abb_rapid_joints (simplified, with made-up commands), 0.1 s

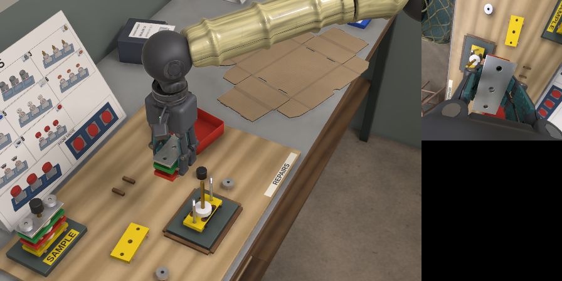R joints 124 18 70 93 -57 -82 -43, 712 76 970, -1 0 -100, 94 33 -1, 41. Torso joints 435. Camera 46 577 1774, 55 -49 -68, -67 -74 -1
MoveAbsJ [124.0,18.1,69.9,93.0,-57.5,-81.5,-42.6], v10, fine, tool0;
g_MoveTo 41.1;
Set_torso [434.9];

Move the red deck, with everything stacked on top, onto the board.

MoveAbsJ [120.7,15.7,68.5,88.7,-59.7,-79.8,-44.5], v300, fine, tool0;
g_MoveTo 30.6;
